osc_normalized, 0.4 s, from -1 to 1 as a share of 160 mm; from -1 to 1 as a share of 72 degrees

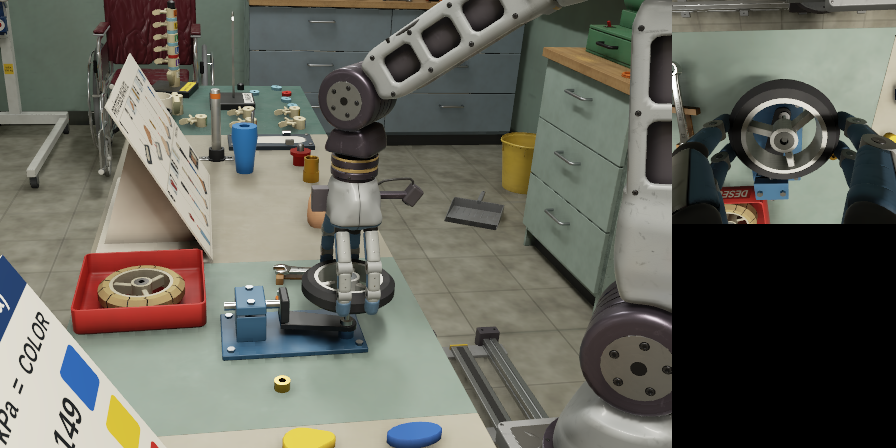R 614 -227 93, 0 0 -100, 1 100 0, 112, tips 19 -64 147, 18 64 147, -18 64 147, -18 -63 147. Camera 805 630 551, -18 -90 -39, -98 18 4

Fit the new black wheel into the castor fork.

[0.002, -0.001, -0.162, 0.000, 0.000, 0.000, -0.54, 0.000, 0.000, 0.000, 0.000, 0.000, 0.000, 0.000, 0.000, 0.000, 0.000, 0.000, 0.000]
